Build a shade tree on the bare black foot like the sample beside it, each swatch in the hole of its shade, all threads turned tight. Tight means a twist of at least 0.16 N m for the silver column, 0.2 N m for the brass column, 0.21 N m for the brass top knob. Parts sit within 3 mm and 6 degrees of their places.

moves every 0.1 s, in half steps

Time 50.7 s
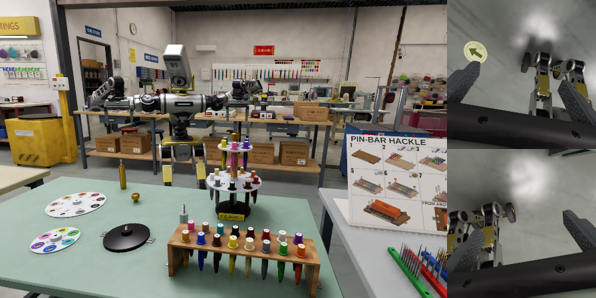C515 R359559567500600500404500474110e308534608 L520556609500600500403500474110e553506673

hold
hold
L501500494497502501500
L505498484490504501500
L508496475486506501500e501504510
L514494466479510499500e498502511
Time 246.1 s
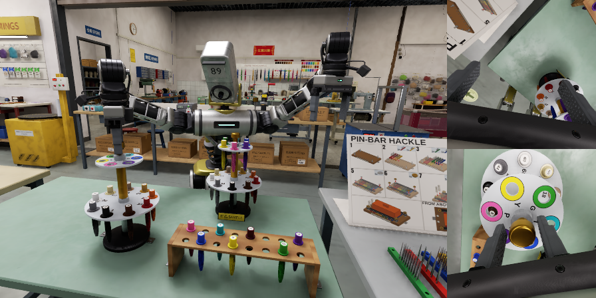C515 R424552412500600500457500590044e397520475 L580529432500600500408500461110e596503497

R500500500500382500500
R500498500500382500500
R500500500502382501500
R500500500500390500483
R500502500500430500500
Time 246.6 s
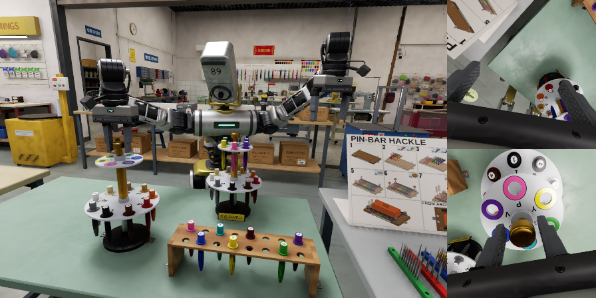C515 R424552412500600500400500503044e397521474 L580529432500600500408500461110e596503497

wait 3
R500500500500500500494
hold
hold
R500500500500550500500e501490503
R500502500500600500500
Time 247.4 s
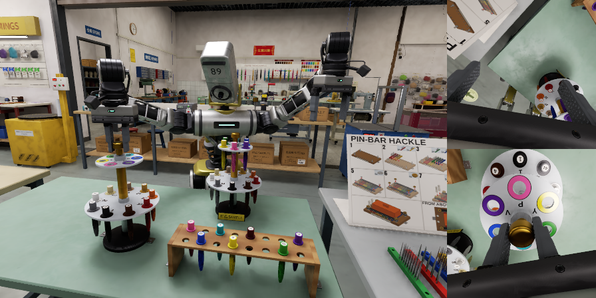C515 R424552412500600500400500497031e397521475 L580529432500600500408500461110e596503497

R500502500500616500500
R500502500500618500500
R500502500500618500500e502490504
R502502501500618500500
R503502499500618500500
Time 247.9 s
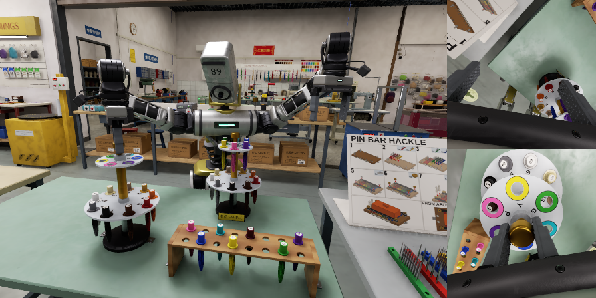C515 R424552413500600500463500593031e397519476 L580529432500600500408500461110e596503496

R501502498500618500500
R501502498500618500500e502490504
R501502498500618500500
R503502499500618500500
R501502498500620500500
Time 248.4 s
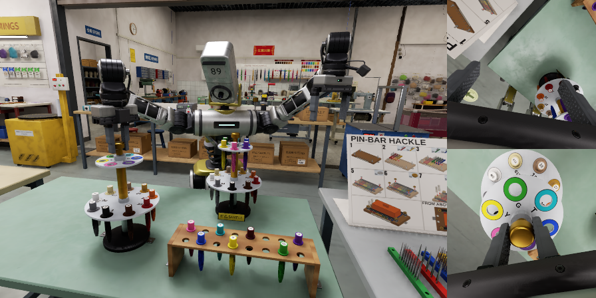C515 R424552413499600500567500574031e397517476 L580528433500600500408500461110e596503497

R501502498500620500500e504486505
R501502498498618499500
R501502498498618499500
R501502498500618500500
R501502498500618500500
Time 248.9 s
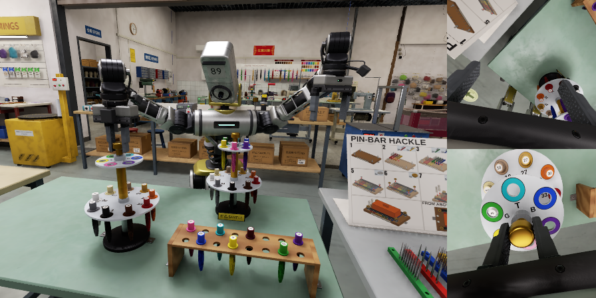C515 R424552413499600500596501471031e398515477 L580528433500600500408500461110e596503497

R501502498500618500500e505488503
R501502498498618499500
R499502497498620499500
R499502497500618500500e506486506
R501502498498610499513
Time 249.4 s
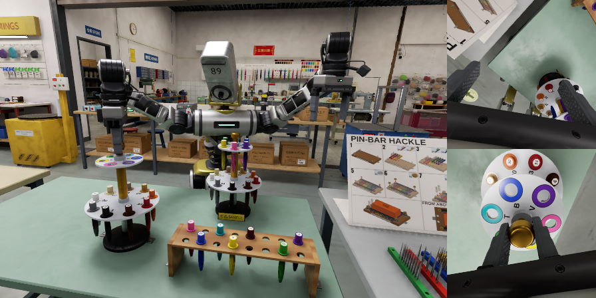C515 R424552413500600500516501401031e399511478 L580529432500600500408500461110e596503497

R501502498498570499500
R498500499500524500500
hold
R500498500500492500500
R500500500500450500500
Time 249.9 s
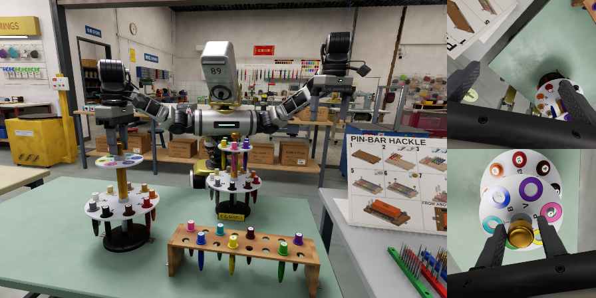C515 R424552412500600500487500401044e399510479 L580529432500600500408500461110e596503497

R499502502500406500500
R499502502500386500500
R500500500500382500500e499508495
R500500500500380500500
R500498500500380500500
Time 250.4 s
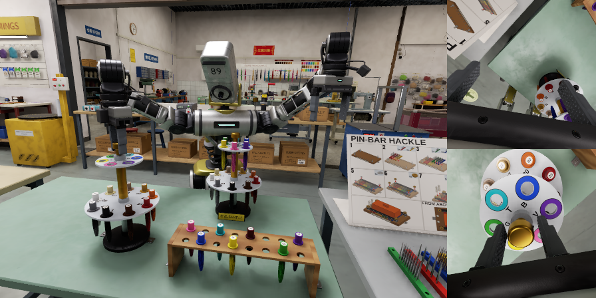C515 R424552413500600500578500437044e398514478 L580529432500600500408500461110e596503497

R500500500500382500500
R500500500500382500500e499506497
R500500500500382500500
R501500498500382500500
R500502500500382500500
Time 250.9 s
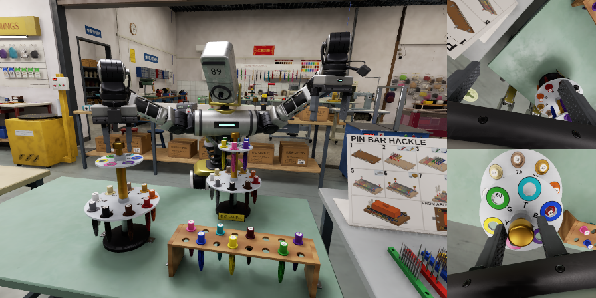C515 R424552412500600500590500543044e398516476 L580529432500600500408500461110e596503497

R500500500500382500500e497504501
R500500500500382500500
R500500500500382500500
R500500500500382500500
R500500500500382500500
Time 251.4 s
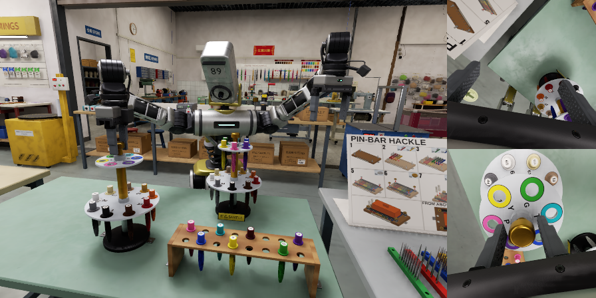C515 R424552412500600500501500600044e397519476 L580529432500600500408500461110e596503497

R500500500500382500500e498504499
R500500500500382500500
R500500500500382500500
R500502500500382500500
R500500500502382501500e501502498
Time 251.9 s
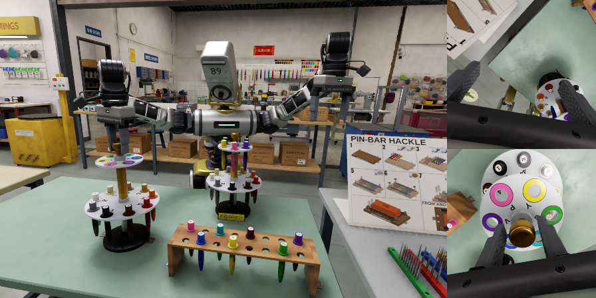C515 R424552412500600500410500544044e396521475 L580529432500600500408500461110e596502497

R500500500502390501483
R500498500500430500500
hold
hold
hold
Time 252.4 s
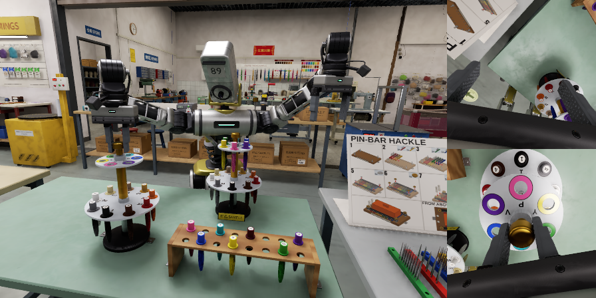C515 R424552413500600500400500492031e396521475 L580529432500600500408500461110e596502497

R500500500500500500494
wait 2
R500500500500550500500
R500500500500600500500
R500500500500616500500e502490504
R500500500500618500500
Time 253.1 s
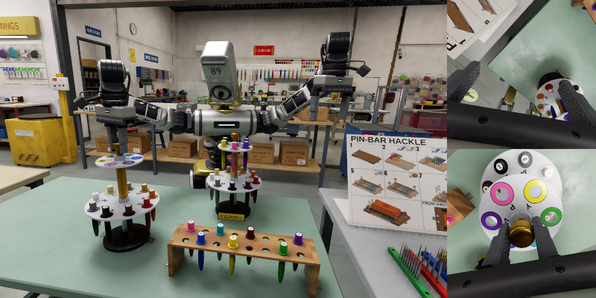C515 R424552413500600500419500558031e397520475 L580529432500600500408500461110e596503497

R500500500500618500500
R501500498500618500500
R503500499500618500500e501490505
R503500499500620500500
R501500498500620500500
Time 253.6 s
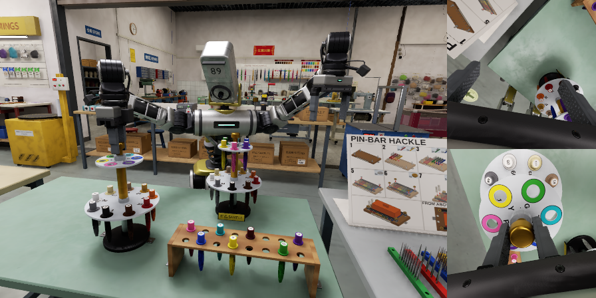C515 R424552413500600500518500598031e397518476 L580528432500600500408500461110e596502497

R501500498500618500500
R501500498499618502500e502488508
R501500498499618502500
R501500498500618500500
R501500498500618500500
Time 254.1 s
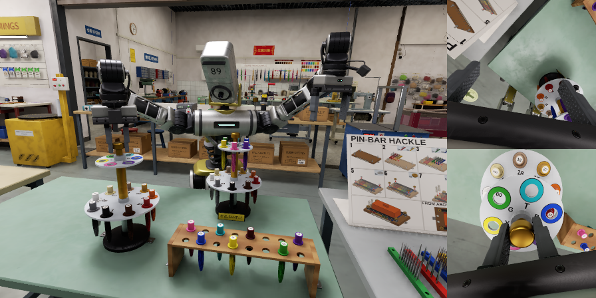C515 R424552413500600500596500527031e397516477 L580528433500600500408500461110e596503497

R501500498499618502500
R501500498499618502500e504486505
R501500498499618502500
R501500498499618502500
R499500497500620500500
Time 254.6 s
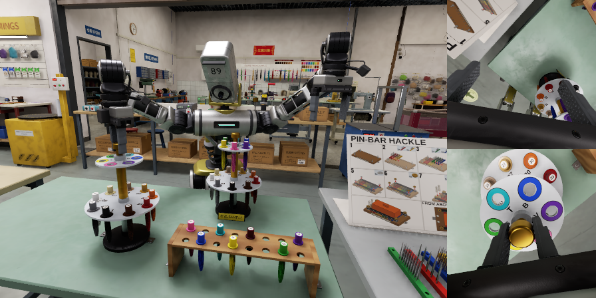C515 R424552413500600500566500425031e398514478 L580528432500600500408500461110e596502497

R501500498500620500500e507486504
R501500498500618500500
R501500498500610500513
R500500500500568500500
R500500500500524500500
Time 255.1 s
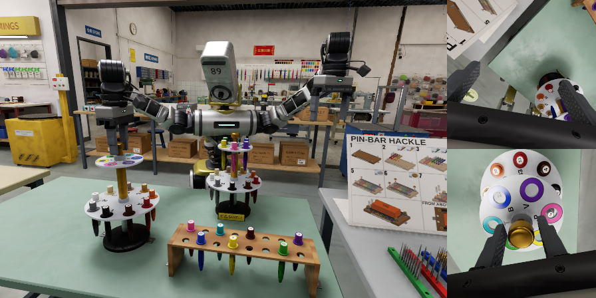C515 R424552412500600500485500401044e399511479 L580529432500600500408500461110e596503497

hold
R498502499500492500500
R498502499500450500500
R500500500500404500500e498504499
R500500500500386500500
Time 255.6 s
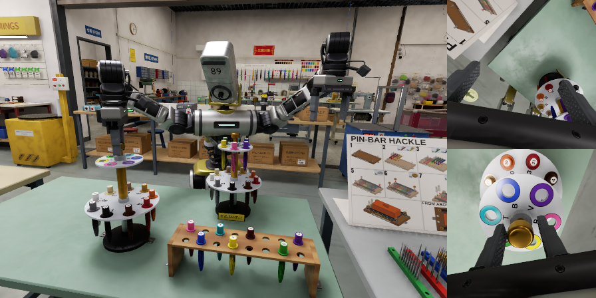C515 R424553412500600500532500405044e399512478 L580529432500600500408500461110e596503497

R502498501500382500500
R500500500500382500500
R500500500499382502500
R500500500500382500500e497506501
R499500502500382500500
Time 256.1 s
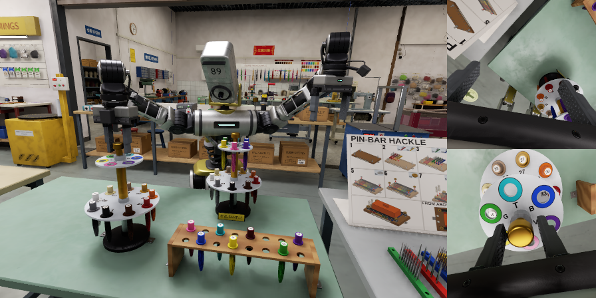C515 R424552412500600500599500488044e398515477 L580529432500600500408500461110e596503497

R500500500500382500500
R500502500500382500500
R500500500500382500500
R500500500500380500500e499504497
R500500500500382500500
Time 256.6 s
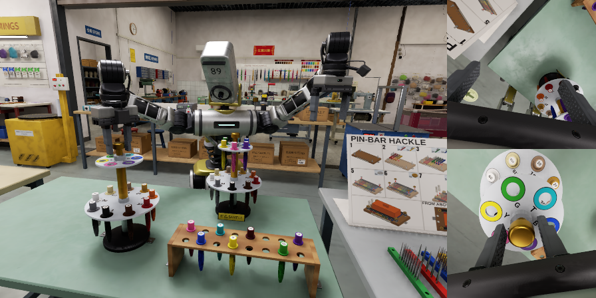C515 R424553412500600500554500584044e397517476 L580528432500600500408500461110e596503497

R500500500500382500500
R500500500500382500500
R500500500500382500500
R500500500500382500500e500502500
R500500500500382500500
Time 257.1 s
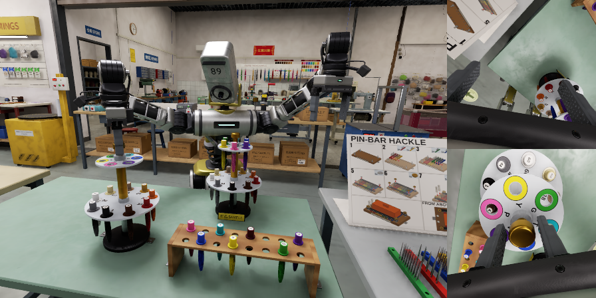C515 R424552413500600500447500585044e397520476 L580529432500600500408500461110e596503497

R500498500500382500500
R498502499500382500500
R498502499500382500500
R500500500500390500483e501500498
R502498501500430500500
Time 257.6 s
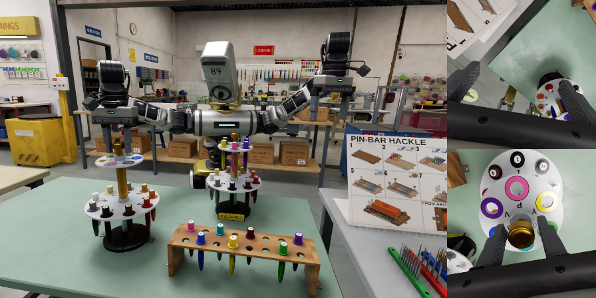C515 R424553412500600500400500497031e396521475 L580529432500600500408500461110e596503497

hold
R500500500
R500500500500500500500
R500500500500500500494
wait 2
R500500500500548500500
R500500500500594500500
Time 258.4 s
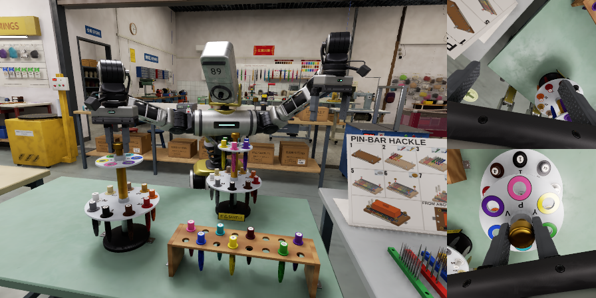C515 R424553412500600500400500497031e397521475 L580529432500600500408500461110e596503497

R502500501500610500500
R502500501500610500500e501490503
R502500501500612500500
R502500501500612500500
R503500499500612500500
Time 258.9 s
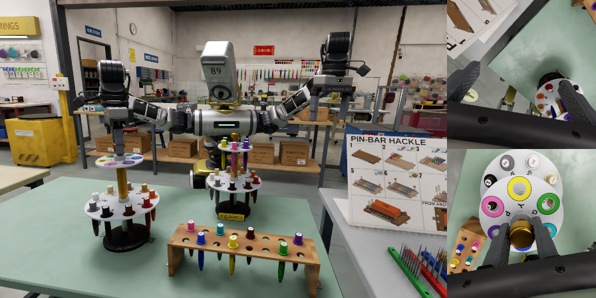C515 R424553413500600500447500585031e396520476 L580528432500600500408500461110e596502497

R503500499500610500500e503490502
R503500499500610500500
R503500499500612500500
R503500499500612500500
R503500499500612500500e504488505
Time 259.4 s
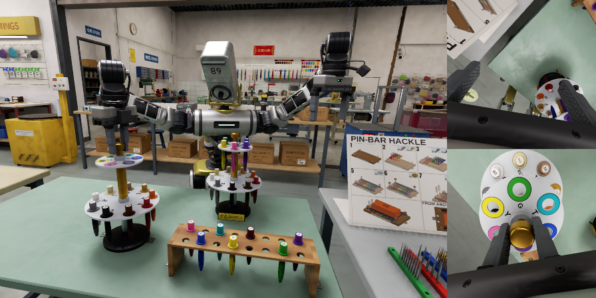C515 R424553413500600500557500582031e397518476 L580529432500600500408500461110e596503497

R501500498500612500500
R502500497500612500500
R502500497498612499500
R502500497498612499500
R502500497500610500500e505488503
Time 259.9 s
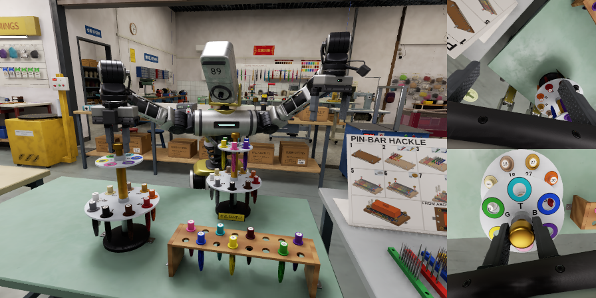C515 R424553413500600500600500491031e397516477 L580528433500600500408500461110e596503497

R501500498500610500500
R499500497498612499500
R499500497500610500500
R499500497499596502500e507486504
R499500497499582502500
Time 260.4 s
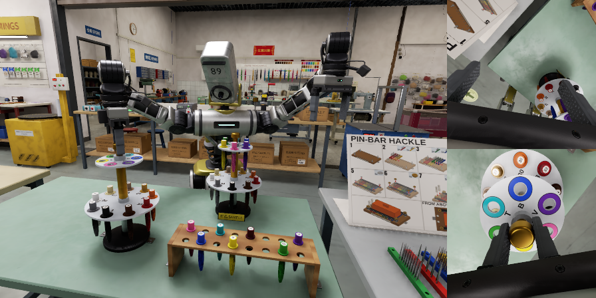C515 R424553413500600500546500411031e398513478 L580529432500600500408500461110e596503497

R499500497500576500500
R499500497500574500500
R498500499500574500500
R498500499500576500500
R501500498500576500500
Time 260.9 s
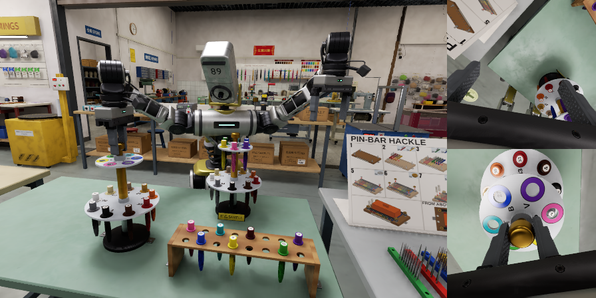C515 R424553413500600500478500403031e399511479 L580529432500600500408500461110e596503497

R501500498500576500500e506486506
R498500499499576502500
R500500500499570502500
R501500498498544499500
R500500500500518500500
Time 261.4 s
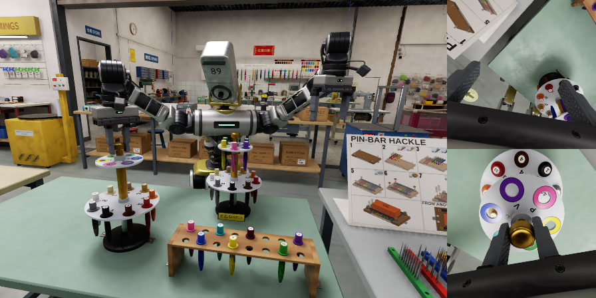C515 R424553412500600500427500432031e400509480 L580529432500600500408500461110e596503497

hold
hold
R500500500500502500519
hold
hold
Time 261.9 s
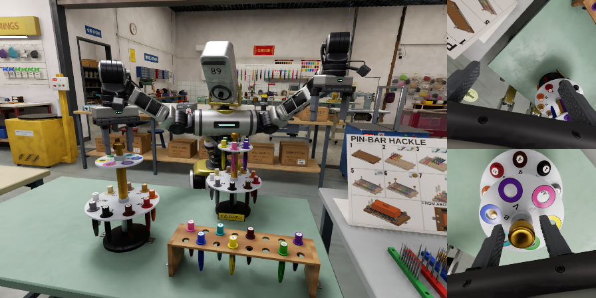C515 R424553412500600500426500433050e400509480 L580529432500600500408500461110e596503497

hold
hold
hold
R500474500
R504448498
R520442491498498496500
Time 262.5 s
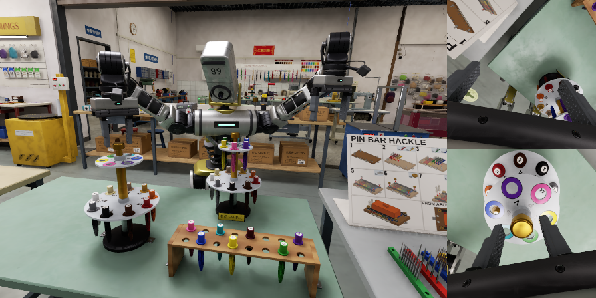C515 R425545412500600500425500433050e402507479 L580529432500600500408500461110e596503497

R536456482494496494500
R561490469491494492500
R584520458487492487497
R596540453486492484500
R602548452484490483495
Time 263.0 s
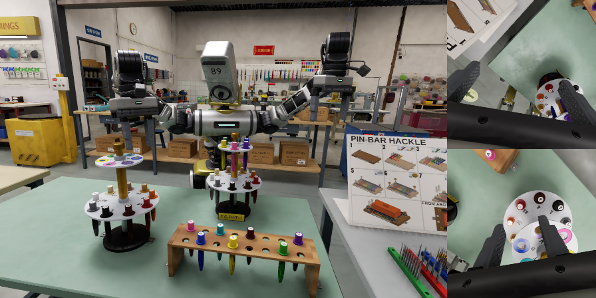C515 R446548402511599490430500429042e410506473 L580529432500600500408500461110e596503497

R603550450484490483500
R603550450484490483494
R603552450484492483500
R603552450485492482494e544524466
R603550450485490482500
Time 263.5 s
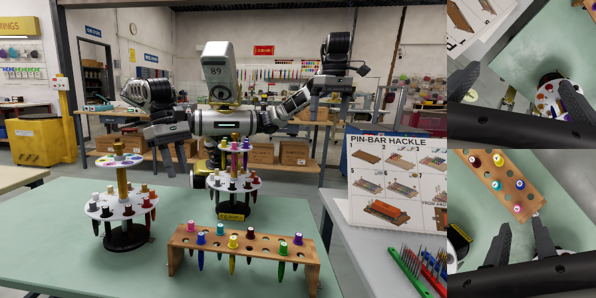C515 R474562388527594478437500423030e421513463 L580529432500600500408500461110e596503497

R603550450485490482500
R603552450485490482500
R600552451485492482500
R597554452485492482500
R587558457489492484500
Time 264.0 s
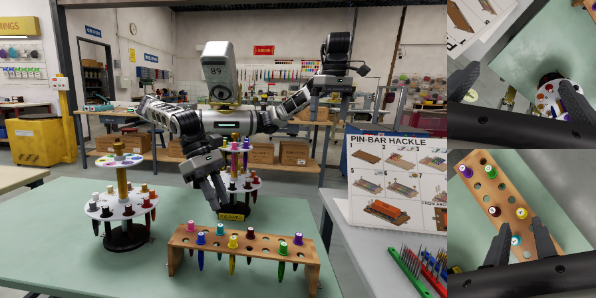C515 R501576375544585470444500417030e437526453 L580529432500600500408500461110e596503497

R555564471492494490500
R525566485494498494500
R506560494
R501554498
R498548499
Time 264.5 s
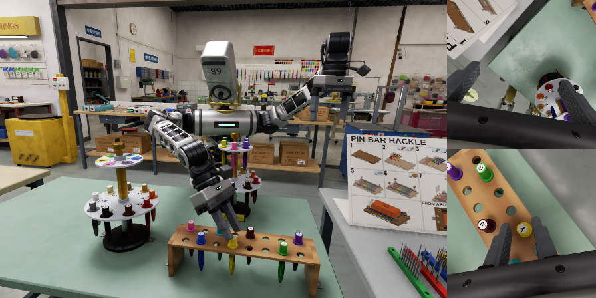C515 R507592372548582469445500416030e443537450 L580529432500600500408500461110e596503497

R500542500
R498526499
hold
hold
hold
R500500500500500500483
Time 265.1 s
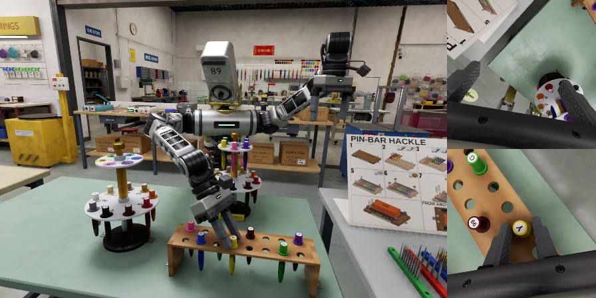C515 R507597372548582469445500416030e443540450 L580529432500600500408500461110e596503497

hold
hold
hold
R500486500
R500460500
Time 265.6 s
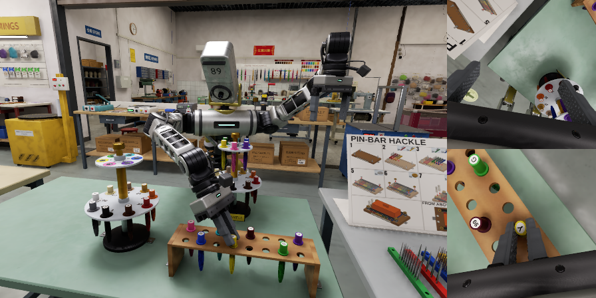C515 R507595372548582469445500416014e443540450 L580529432500600500408500461110e596503497

R500426500
R500400500
R492386502
R481384505500498500500
R453400509500496500500
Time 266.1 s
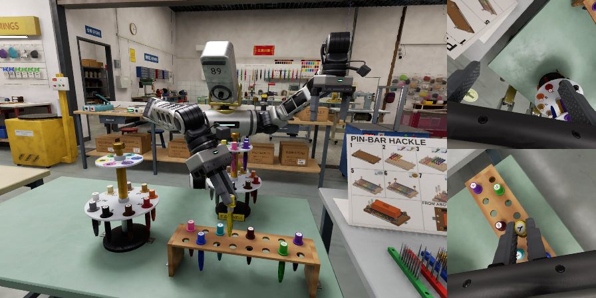C515 R504566373548582469446500416014e443527453 L580529432500600500408500461110e596503497

R421424515500494500500
R399440520502492501500
R393448522500492500500
R393450522500492500500
R392452523500492500500
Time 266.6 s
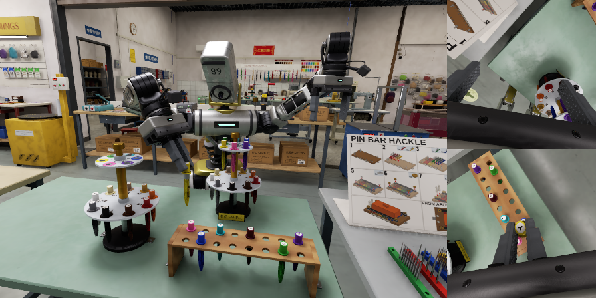C515 R475550379550582472452499412014e423520459 L580529432500600500408500461110e596503497

R393452526500492500500
R393452529502492501500
R393450529502492501500
R395452530500492500500
R393454533500492500500
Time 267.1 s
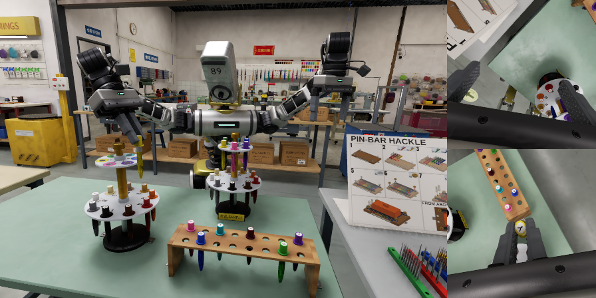C515 R449538386552582476458500409014e409517466 L580529432500600500408500461110e596503497

R393460538502492501500
R394468543502492501500
R393478549500492500500
R397488557500492500500e456498538
R408496563500492500500
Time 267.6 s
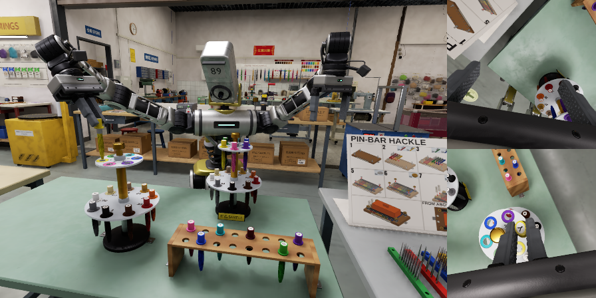C515 R419530399554582480465500406014e400516475 L580529432500600500408500461110e596503497

R429500562500494500500
R452502553502496501500
R476500535
R493500515
R501500503500498500500
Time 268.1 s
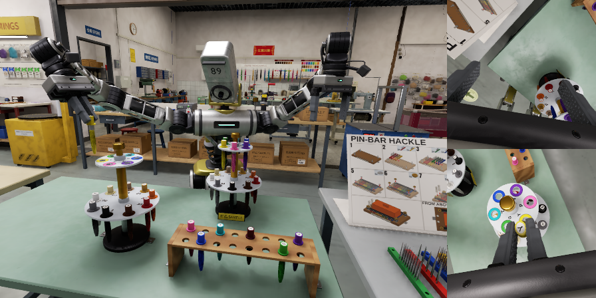C515 R408530411554582482468500405014e390519483 L580529432500600500408500461110e596503497

hold
hold
R515506495
R528512489
R530520490
